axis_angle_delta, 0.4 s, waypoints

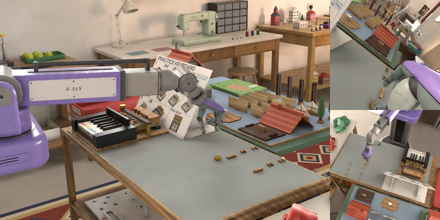R 726 -56 126, -1 1 -100, 100 4 -1, 19, tips 15 21 122, 15 74 123, 7 36 87, -8 32 78, -18 32 70. Base. Camera -86 -1384 714, 41 86 -31, 90 -44 -4

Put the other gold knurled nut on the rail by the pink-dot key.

position: 0.7 -3.2 -4.0; rotation: -0.04 -0.06 1.00 3.3; gripper: 1.9; thumb: 0.0 0.0 0.0; index: 0.0 0.0 0.0; middle: 0.0 -0.1 -0.1; ring: 0.0 0.0 -0.1; little: 0.1 0.0 0.0
base: 0.0 0.0 0.0
